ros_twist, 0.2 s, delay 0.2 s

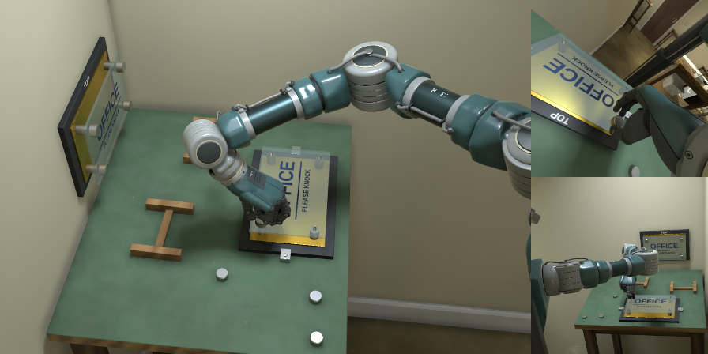R 417 -416 911, 1 1 -100, -94 33 0, 26, tips 14 25 125, 24 66 125, 6 65 124, -10 41 61, -22 40 55. Base. Camera 597 399 1919, -15 -67 -73, -98 21 1

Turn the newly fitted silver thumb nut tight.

twist: {linear: {x: -0.001, y: -0.003, z: 0.000}, angular: {x: 0.00, y: 0.00, z: 0.00}}
gripper: {position: 0.025}
thumb: {thumb_x: 0.000, thumb_y: 0.000, thumb_z: 0.000}
index: {index_x: 0.000, index_y: 0.000, index_z: 0.000}
middle: {middle_x: 0.000, middle_y: 0.000, middle_z: 0.000}
ring: {ring_x: 0.000, ring_y: 0.000, ring_z: 0.000}
little: {little_x: 0.000, little_y: 0.000, little_z: 0.000}
cmd_vel: {linear: {x: 0.000, y: 0.000}, angular: {z: 0.00}}
